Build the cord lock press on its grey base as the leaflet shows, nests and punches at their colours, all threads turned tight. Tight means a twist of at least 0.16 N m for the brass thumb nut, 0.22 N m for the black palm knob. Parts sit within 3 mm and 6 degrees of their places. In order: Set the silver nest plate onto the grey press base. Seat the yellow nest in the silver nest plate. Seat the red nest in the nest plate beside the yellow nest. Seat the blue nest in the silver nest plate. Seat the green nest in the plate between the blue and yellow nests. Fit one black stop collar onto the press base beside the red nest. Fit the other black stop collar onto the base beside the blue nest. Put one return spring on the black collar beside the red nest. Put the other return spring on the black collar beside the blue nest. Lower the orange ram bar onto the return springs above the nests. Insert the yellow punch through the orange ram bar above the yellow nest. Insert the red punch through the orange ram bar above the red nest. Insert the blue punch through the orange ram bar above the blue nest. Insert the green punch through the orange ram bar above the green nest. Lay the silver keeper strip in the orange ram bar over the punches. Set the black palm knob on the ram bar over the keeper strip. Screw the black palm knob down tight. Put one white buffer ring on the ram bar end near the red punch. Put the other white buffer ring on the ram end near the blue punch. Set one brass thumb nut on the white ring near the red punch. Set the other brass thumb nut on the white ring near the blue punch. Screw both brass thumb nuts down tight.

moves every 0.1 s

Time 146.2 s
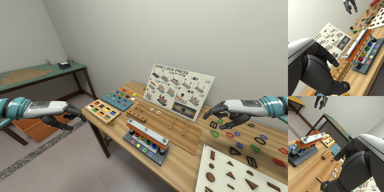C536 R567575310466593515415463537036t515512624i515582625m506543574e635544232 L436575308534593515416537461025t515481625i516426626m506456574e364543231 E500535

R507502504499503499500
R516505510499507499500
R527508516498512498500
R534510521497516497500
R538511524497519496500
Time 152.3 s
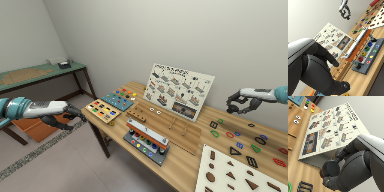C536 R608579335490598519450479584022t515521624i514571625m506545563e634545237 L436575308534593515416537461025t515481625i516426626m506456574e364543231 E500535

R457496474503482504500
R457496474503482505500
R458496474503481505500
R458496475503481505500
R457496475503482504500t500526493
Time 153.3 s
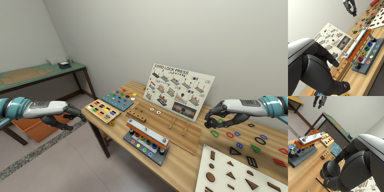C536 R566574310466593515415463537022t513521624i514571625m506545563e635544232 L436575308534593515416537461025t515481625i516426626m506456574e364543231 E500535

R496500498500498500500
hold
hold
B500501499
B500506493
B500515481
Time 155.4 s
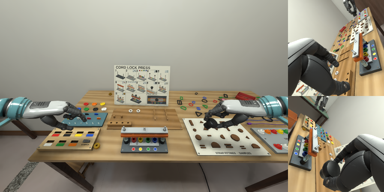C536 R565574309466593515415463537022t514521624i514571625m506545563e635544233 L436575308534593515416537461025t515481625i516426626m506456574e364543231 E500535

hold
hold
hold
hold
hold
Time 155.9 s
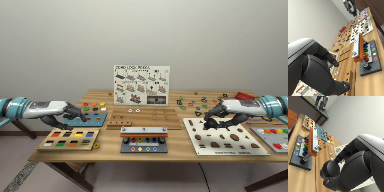C536 R565574309466593515415463537022t514521624i514571625m506545563e635544233 L436575308534593515416537461025t515481625i516426626m506456574e364543231 E500535

R493500501500497499500
R485501502500493498500
R475501503499489496500
R467501504499485495500
R462501504499483494500
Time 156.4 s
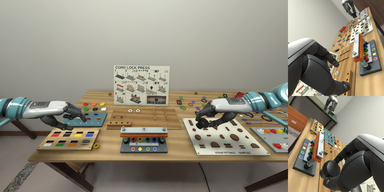C536 R556575310469595509408468524022t514521624i514571625m506545563e632549245 L436575308534593515416537461025t515481625i516426626m506456574e364543231 E500535

R461502505499483494500
R461502504499483494500
R461502504499483494500e472505547
R461502504500483494500e469501545
R461501504500483495500e466500542
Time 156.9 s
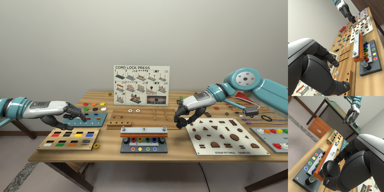C536 R537576312478597500403478497022t514521624i514571625m506545563e619553271 L436575308534593515416537461025t515481625i516426626m506456574e364543231 E500535

R462502504501483495500e463499539
R461502504502483495500e461498536
R456503504502483495500e455497535
R452504504502484495500e450496533
R455505504503484495500e450494528
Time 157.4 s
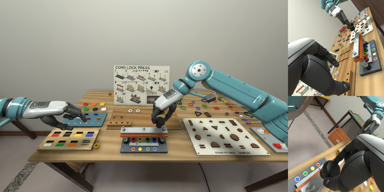C536 R513578314489599496408488463022t514521624i514571625m506545563e596552290 L436575308534593515416537461025t515481625i516426626m506456574e364543231 E500535

R462506503503483495500
R471508502503483495500
R479508501503484495500
R489508500502487496500
R496506500502488497500
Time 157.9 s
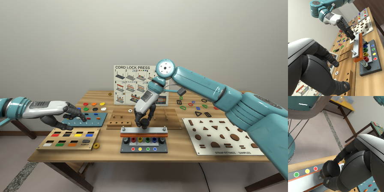C536 R500581315499600499422498438022t514521624i514571625m506545563e575550298 L436574308534593515416537461025t515481625i516426626m506456574e364543231 E500535

R499504501501477499500
R499501500501462500500e463491505
R499500500500455500500e457479504
R500499500500456500500e459472502
R500499500500472500500
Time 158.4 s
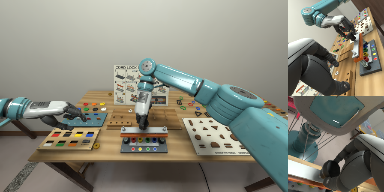C536 R499583315500600499474499403022t514521624i514571625m506545563e558543300 L436575308534593515416537461025t515481625i516426626m506456574e364543231 E500535

hold
hold
hold
R500500500501500499500
R499500500501500498500t504526493e498494499
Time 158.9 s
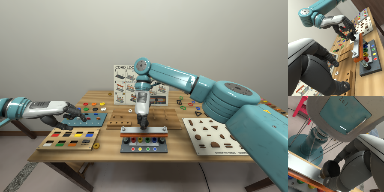C536 R499582315501600500483500401022t514521624i514571625m506545563e555542299 L436574308534593515416537461025t515481625i516426626m506456574e364543231 E500535

R499500500502500497500e497490499
Re497491500
hold
R500502500500500499500
R500504500
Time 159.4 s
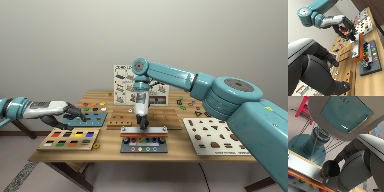C536 R499583315504600501483502401022t516521624i514571625m506545563e554539299 L436575308534593515416537461025t515481625i516426626m506456574e364543231 E500535

R500505500500500500500
R500505500
R500500500
Rt501527492
hold
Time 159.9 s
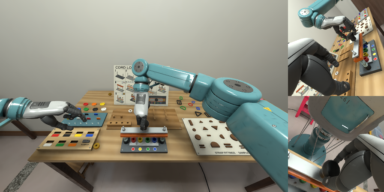C536 R499584315504600501483502401022t516521624i514570625m506545563e554539299 L436575308534593515416537461025t515481625i516426626m506456574e364543231 E500535

hold
hold
hold
hold
R500499501500500501500
R500498501499500502500
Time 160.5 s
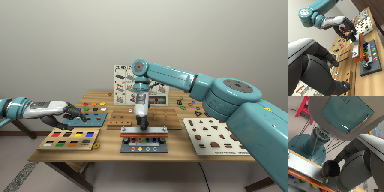C536 R499583315504600502483502401022t515521624i514571625m506545563e554539299 L436575308534593515416537461025t515481625i516426626m506456574e364543231 E500535

R500501500t500526493
R500504500
R499505500
R499506500
R500506500
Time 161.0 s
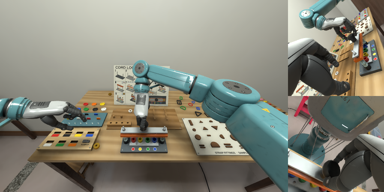C536 R499585315502600501483501401022t514521624i514571625m506545563e554541299 L436575308534593515416537461025t515481625i516426626m506456574e364543231 E500535

R500505500
R500503500
hold
R500500500
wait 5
R499500500501522500500t502528491i504473491
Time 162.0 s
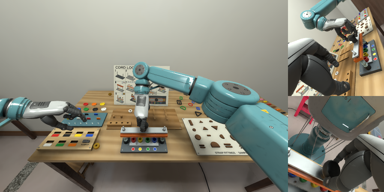C536 R499586315502600500483501401022t514521624i515571625m506545563e554542299 L436575308534593515416537461025t515481625i516426626m506456574e364543231 E500535

R499500501501545501500
R500500501501555502500t502526493i504476493m500501499e557501496
R500500501500556501500t502522495i504479495
R500500501500556501500t502525493i504477493e552491488
R500500501500555502500t503528492i504474492
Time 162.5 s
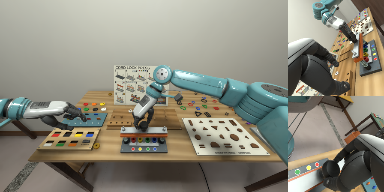C536 R499587316502600500411502454022t513520624i516570625m506545562e580541297 L436575308534593515416537461025t515481625i516426626m506456574e364543231 E500535

R500500501500551502500t504529491i504473491e535477486
R500500501500546501500e521468488
R500500500500543501500
R500500499499541501500t506529492
R500500499499539501500e496480496
